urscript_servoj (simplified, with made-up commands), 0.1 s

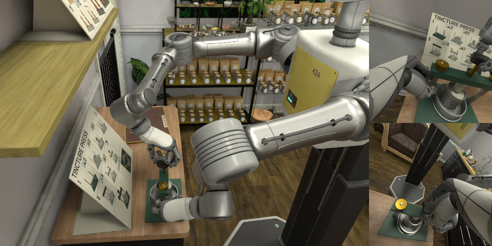R joints 80 32 -78 85 122 -86 -97, 561 -29 957, 0 -1 -100, -95 32 -1, 38, tips 14 24 134, 26 78 136, 6 79 135, -11 43 68. L joints 87 31 -132 114 163 64 20, 567 52 844, 20 -74 -64, -97 -26 0, 8, tips 16 -37 133, 26 -61 136, 7 -62 135, -11 -46 60. Torso joints 783. Base. Camera 611 691 1600, -14 -82 -56, -99 15 2
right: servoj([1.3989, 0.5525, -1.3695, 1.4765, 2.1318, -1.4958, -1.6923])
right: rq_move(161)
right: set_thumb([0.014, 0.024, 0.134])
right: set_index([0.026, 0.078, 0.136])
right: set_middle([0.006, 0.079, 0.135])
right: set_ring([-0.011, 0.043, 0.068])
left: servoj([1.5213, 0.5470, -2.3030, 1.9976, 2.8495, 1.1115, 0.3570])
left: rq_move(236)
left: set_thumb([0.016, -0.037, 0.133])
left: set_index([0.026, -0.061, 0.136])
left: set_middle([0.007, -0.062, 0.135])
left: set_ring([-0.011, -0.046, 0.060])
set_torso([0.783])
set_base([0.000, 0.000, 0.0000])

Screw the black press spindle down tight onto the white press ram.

right: servoj([1.3885, 0.6952, -1.3955, 1.6380, 2.1323, -1.1673, -1.2970])
right: rq_move(199)
right: set_thumb([0.014, 0.034, 0.132])
right: set_index([0.025, 0.071, 0.134])
right: set_middle([0.006, 0.072, 0.133])
right: set_ring([-0.011, 0.043, 0.065])
left: servoj([1.5337, 0.5540, -2.3022, 2.0114, 2.8554, 1.1115, 0.3562])
left: rq_move(255)
left: set_thumb([0.013, -0.051, 0.129])
left: set_index([0.024, -0.053, 0.133])
left: set_middle([0.006, -0.057, 0.133])
set_torso([0.778])
